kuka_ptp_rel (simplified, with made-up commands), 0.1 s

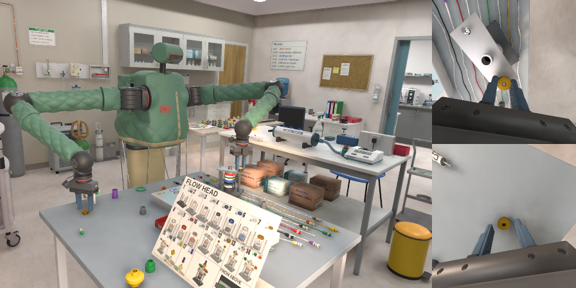R joints 90 101 -115 118 -103 68 -103, 454 -662 32, 1 0 -100, -84 -55 -1, 43. L joints 102 31 -115 110 94 -68 -123, 703 46 148, 0 0 -100, 33 95 0, 25. Torso joints 752. Base. Camera 1728 -1133 642, -70 68 -23, 69 72 5

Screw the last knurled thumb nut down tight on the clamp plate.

R: PTP_REL {A1 -0.27, A2 -0.20, A3 -0.17, A4 -0.19, A5 -0.12, A6 -0.44, A7 0.09}
L: GRIP(12.9)
